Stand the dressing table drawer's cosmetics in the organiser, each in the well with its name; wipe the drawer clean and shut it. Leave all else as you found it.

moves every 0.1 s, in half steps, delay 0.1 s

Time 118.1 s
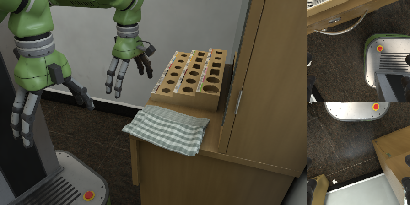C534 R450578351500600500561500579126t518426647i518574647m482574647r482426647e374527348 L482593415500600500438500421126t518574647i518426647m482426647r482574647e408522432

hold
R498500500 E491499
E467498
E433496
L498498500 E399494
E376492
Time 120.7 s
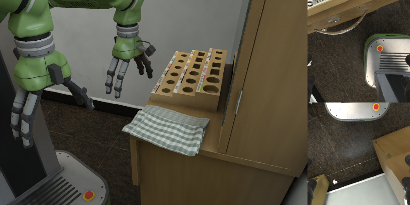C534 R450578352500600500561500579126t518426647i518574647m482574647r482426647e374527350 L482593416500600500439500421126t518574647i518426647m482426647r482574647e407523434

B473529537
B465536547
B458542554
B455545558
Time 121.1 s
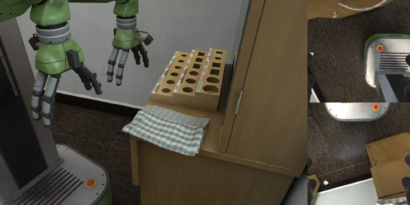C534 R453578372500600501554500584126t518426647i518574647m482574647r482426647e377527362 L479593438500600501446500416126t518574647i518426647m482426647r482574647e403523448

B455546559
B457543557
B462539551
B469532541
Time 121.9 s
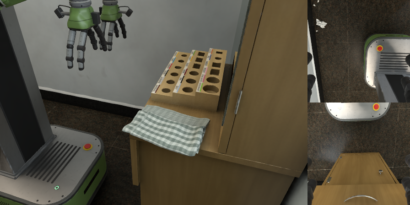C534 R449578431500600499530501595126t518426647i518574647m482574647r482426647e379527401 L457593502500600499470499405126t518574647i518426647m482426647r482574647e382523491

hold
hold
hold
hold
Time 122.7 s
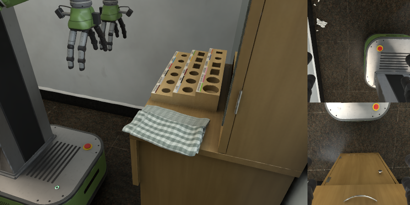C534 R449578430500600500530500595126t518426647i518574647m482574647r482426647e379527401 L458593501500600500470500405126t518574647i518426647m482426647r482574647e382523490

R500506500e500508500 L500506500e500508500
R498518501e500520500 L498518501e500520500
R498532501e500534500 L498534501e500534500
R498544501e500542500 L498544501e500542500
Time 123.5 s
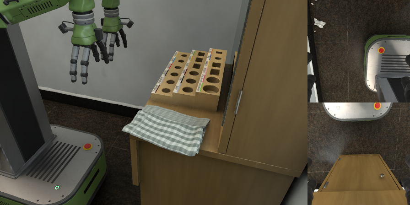C534 R450590430500600500530500595126t518426647i518574647m482574647r482426647e379538400 L458606501500600500470500405126t518574647i518426647m482426647r482574647e382535490

R498546501e500546500 L498546501e500546500
R498544501e500546500 L498546501e500546500
R500544500e500546500 L500546500e500546500
R500544500e500546500 L500544500e500546500
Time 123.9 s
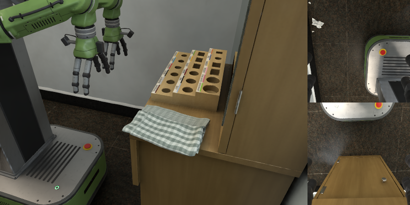C534 R449600430500600500530500595126t518426647i518574647m482574647r482426647e379548400 L458615501500600500470500405126t518574647i518426647m482426647r482574647e382544490

R499544498e500546500 L500542500e500546500
R497544499e500546500 L499542498e500546500
R498538501e500544500 L497538499e498544501
R498526501e503538501 L498528501e498538501
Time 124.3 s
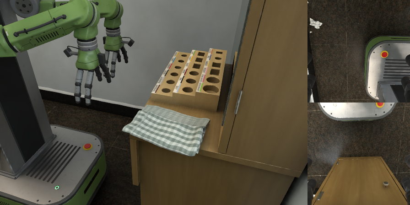C534 R449610430500600500530500595126t518426647i518574647m482574647r482426647e379557400 L458625501500600500470500405126t518574647i518426647m482426647r482574647e382554490

R500512500
hold
R500500500
hold
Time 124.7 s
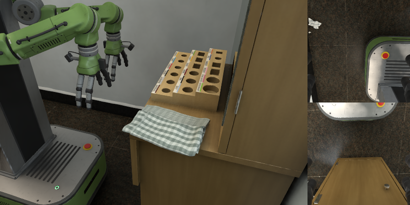C534 R450613430500600500530500595126t518426647i518574647m482574647r482426647e379562401 L458628501500600500470500405126t518574647i518426647m482426647r482574647e382559490

hold
R507486483t500502500i500499500m500499500r500501500 L509498482500502500500t500498500i500502500m500502500r500498500
R516470464t500507500i500493500m500493500r500507500 L522494462502508499500t500493500i500507500m500507500r500493500
R526454442499500503500t500512500i500488500m500488500r500512500 L530490436503522497500t500488500i500512500m500512500r500488500
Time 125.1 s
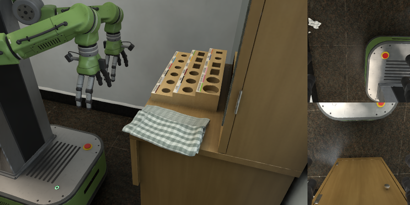C534 R450612429500600500530500595126t518427647i518573647m482573647r482427647e380562401 L458628500500600500470500405126t518574647i518426647m482426647r482574647e382559491

R532444427497500505500t500511500i500489500m500489500r500511500 L535486418505534494500t500489500i500511500m500511500r500489500
R537440417497500505500t500509499i500490499m500490499r500510499 L538480406506546494500t500491500i500511500m500511500r500489500
R538440415495500506500t500506500i500489500m500489500r500511500 L535478403508554491500t500494500i500510500m500510500r500490500
R537442411496500508500t500504500i500489500m500489500r500511500 L529480401508558491500t500496500i500504500m500504500r500496500
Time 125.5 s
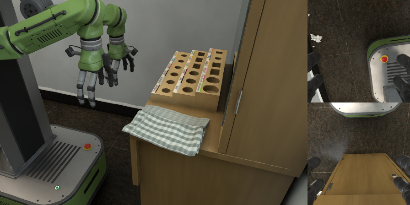C534 R456602415498600500530501595104t518440647i518560647m482560647r482440647e384558401 L465625485503600504449505414104t518560647i518440647m482440647r482560647e388560498

R534446408496500508500t500505500i500488500m500488500r500512500 L525480400507558489500t500495500i500504500m500504500r500496500
R527458399495500506500t500507500i500489500m500489500r500511500 L523480400506558486500t500497501i500513500m500513500r500487500
R519470393t500508500i500489500m500489500r500511500 L523482400502558480500t500503500i500501500m500501500r500499500
R510482392t500509500i500488500m500488500r500512500 L519486402502558479500t500499500i500499500m500499500r500501500
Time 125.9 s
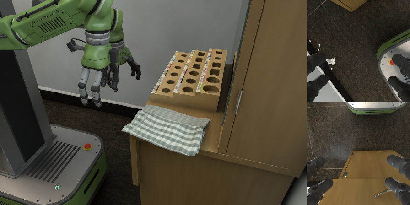C534 R463591395493600498530504595083t518447647i518546647m482546647r482454647e394549399 L472621464514599507420516442090t518554647i518448647m482448647r482552647e397561500

R507488389499500498500t500509500i500490500m500490500r500510500 L518488404499556477500t500498499
R506492387501500496500t500509500i500495500m500495500r500505500 L518488410499558475500
R506494387500500494500t500508500i500497500m500497500r500503500 L519490414500558475500
R502494388498500494500t500501500i500498500m500498500r500502500 L522490416504558474500
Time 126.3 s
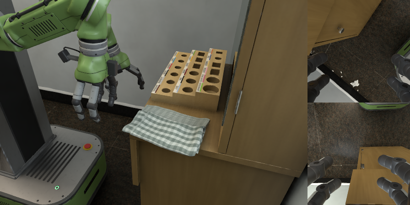C534 R466588372494600499530503595061t518458647i518535647m482535647r482465647e398546394 L476619444531595500407530478089t518553647i518448647m482448647r482552647e403563499

R499492389499500496500t500508499i500484497m500484497r500516497 L524490415505556475500
R490492390501500496500t500502500i500499500m500499500r500501500 L529492420505548477500
R479496393500500494500t500505500 L532496429505538482500
R460498408 L530498449503524489500
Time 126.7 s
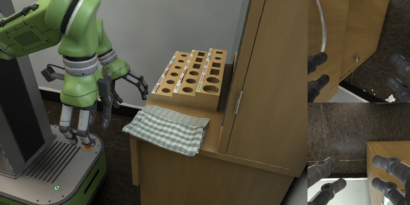C534 R466587349497600500530501595045t518465646i518526646m482526646r482474646e403545386 L482617426544589489412546516089t518553647i518448647m482447647r482552647e407564495

R447500426499500496500 L521498468
R448502455 L513498488499502498500
R460502479
R477500495
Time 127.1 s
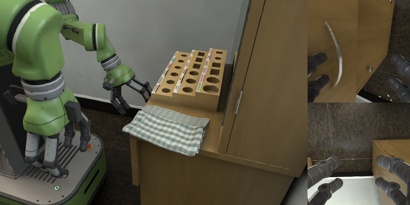C534 R457587333500600501530499595050t518467647i518533647m482533647r482467647e400545381 L487617418547587486417550526089t518553647i518448647m482447647r482552647e411564489

hold
hold
hold
hold
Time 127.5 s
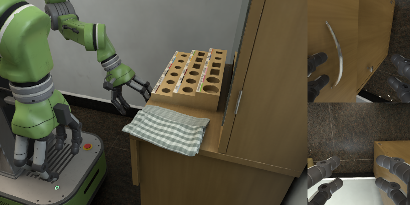C534 R454588332500600500530500595050t518467647i518533647m482533647r482467647e399545381 L487617418548587485417550526089t518553647i518448647m482447647r482552647e411564489

hold
R497496505 L497498503
hold
hold
hold
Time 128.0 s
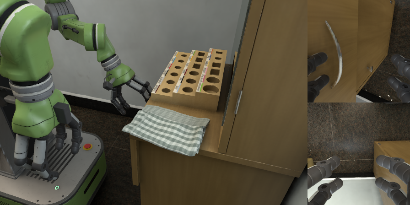C534 R454587333500600500530500595050t518467647i518533647m482533647r482467647e398545382 L487617418548587485417550526089t518553647i518448647m482447647r482552647e411564490

L503512501
L506526500
L508532500500502500500
L506528500
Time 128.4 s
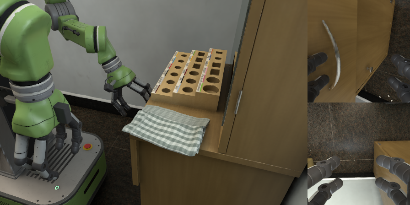C534 R454587333500600500530500595050t518467647i518533647m482533647r482467647e398545382 L487620418547587486417550526089t518553647i518448647m482447647r482552647e411564489

L504526501
L501522502
L492512502
L483502505
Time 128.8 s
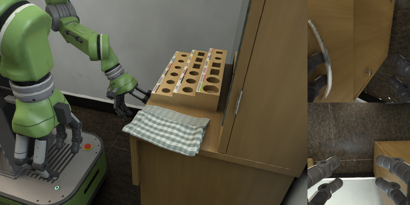C534 R454587333500600500530500595050t518467647i518533647m482533647r482467647e398545382 L489625418547587485417550526089t518553647i518448647m482447647r482552647e412565488

L470498512
L455500516
L440500521i500504500m500506500
L428500525i500505500m500507500
